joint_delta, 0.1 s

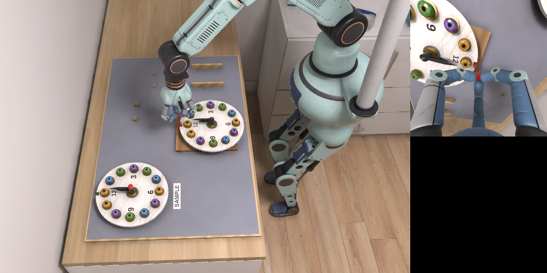R joints -20 38 89 -2 48 36, 522 194 110, 1 0 -100, 97 -24 1, 8, tips 0 -13 133, 10 6 132, -10 6 132. Torso joints 309. Base. Camera 469 1031 1126, -3 -59 -81, -100 4 0

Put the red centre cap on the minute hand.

R480444607496454524492t500508495i491494493m509494493 B500500500
